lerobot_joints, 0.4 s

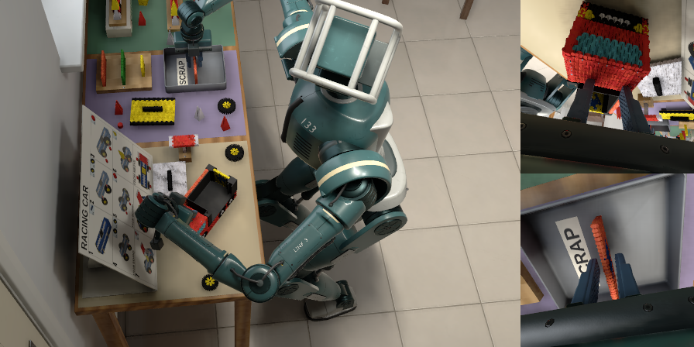R joints 75 95 -86 115 87 -80 -63, 325 -454 47, 0 0 -100, -99 11 0, 22. L joints 70 32 -65 85 -73 98 99, 438 91 104, -40 -40 -82, 71 -70 0, 34. Torso joints 281. Base. Camera 482 970 1673, -14 -51 -85, -98 22 3
{"right_j1.pos": 74.8, "right_j2.pos": 95.0, "right_j3.pos": -85.5, "right_j4.pos": 115.3, "right_j5.pos": 86.7, "right_j6.pos": -80.0, "right_j7.pos": -62.9, "right_grip.pos": 20, "left_j1.pos": 69.7, "left_j2.pos": 32.2, "left_j3.pos": -64.9, "left_j4.pos": 85.2, "left_j5.pos": -73.4, "left_j6.pos": 98.4, "left_j7.pos": 99.0, "left_grip.pos": 31, "t1.pos": 280.9, "forward.pos": 0.0, "left.pos": 0.0, "turn_left.pos": 0.0}

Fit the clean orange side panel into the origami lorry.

{"right_j1.pos": 75.3, "right_j2.pos": 95.1, "right_j3.pos": -84.6, "right_j4.pos": 115.3, "right_j5.pos": 87.3, "right_j6.pos": -81.4, "right_j7.pos": -63.1, "right_grip.pos": 20, "left_j1.pos": 69.4, "left_j2.pos": 32.1, "left_j3.pos": -65.3, "left_j4.pos": 85.0, "left_j5.pos": -73.8, "left_j6.pos": 98.3, "left_j7.pos": 99.0, "left_grip.pos": 31, "t1.pos": 280.5, "forward.pos": 0.0, "left.pos": 0.0, "turn_left.pos": 0.0}
